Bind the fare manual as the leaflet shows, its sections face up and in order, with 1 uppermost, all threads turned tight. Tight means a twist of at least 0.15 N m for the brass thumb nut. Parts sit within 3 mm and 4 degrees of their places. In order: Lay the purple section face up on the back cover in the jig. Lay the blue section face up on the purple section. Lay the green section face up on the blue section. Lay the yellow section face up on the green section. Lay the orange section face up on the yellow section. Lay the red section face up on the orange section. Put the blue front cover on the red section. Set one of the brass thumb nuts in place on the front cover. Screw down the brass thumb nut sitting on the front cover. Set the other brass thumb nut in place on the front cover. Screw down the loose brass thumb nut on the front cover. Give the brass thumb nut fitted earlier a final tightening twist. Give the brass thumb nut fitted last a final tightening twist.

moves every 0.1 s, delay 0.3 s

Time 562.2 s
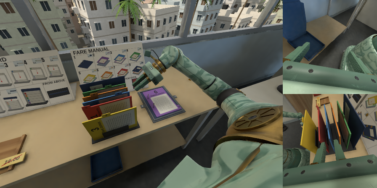C544 R491583343424557469463501593023e586577317 L412672242554548569579499438110e417604157 E463543

B501497501
hold
hold
hold
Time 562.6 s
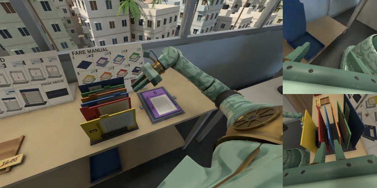C544 R490584342424557469463501593023e585578317 L412673242554548569579499438110e418604157 E463543

R492507496
R484515492
R476520490
R473521489501500500497
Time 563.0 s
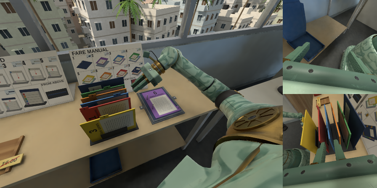C544 R490584342424557469463501593023e585578318 L412673242554548569579499438110e418604157 E463543

R478516491
R485510494
R493505497
hold
